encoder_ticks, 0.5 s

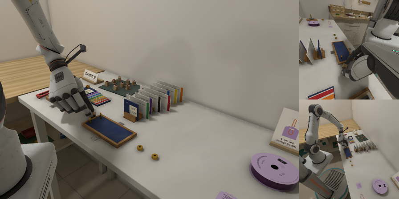R joints 5 31 111 -54 97 167, 417 -176 23, -4 -44 -90, -100 0 4, 10, tips 30 42 177, 30 88 178, 8 57 91, -14 53 84, -30 53 77. Torso joints 523. Base. Camera -332 -272 444, 88 -17 -44, -17 -98 4
2105,2396,3308,1436,3147,3952,10,30,42,177,30,88,178,8,57,91,-14,53,84,-30,53,77,523,0,0,2048

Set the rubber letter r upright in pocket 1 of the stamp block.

2105,2396,3308,1436,3147,3952,0,29,48,178,30,81,178,8,57,91,-14,53,83,-29,53,77,523,0,0,2048
